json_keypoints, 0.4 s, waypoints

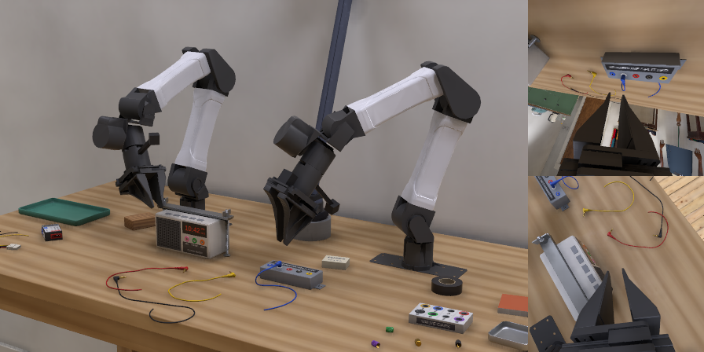R 306 -208 920, 29 49 -82, 92 -39 10, 21. L 272 99 884, 54 -30 -79, 35 93 -11, 19. Camera 1723 988 1438, -81 -53 -24, -54 84 0
{"right": {"points": [271.0, -266.2, 1019.1, 287.4, -200.1, 918.2, 324.7, -215.8, 922.2]}, "left": {"points": [207.1, 134.1, 978.7, 279.1, 116.5, 882.4, 265.6, 80.7, 886.5]}}

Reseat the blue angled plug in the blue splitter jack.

{"right": {"points": [310.1, -204.4, 1018.4, 312.7, -161.2, 904.7, 352.6, -161.9, 912.6]}, "left": {"points": [209.7, 99.1, 963.7, 281.0, 116.0, 866.7, 280.0, 77.5, 866.9]}}
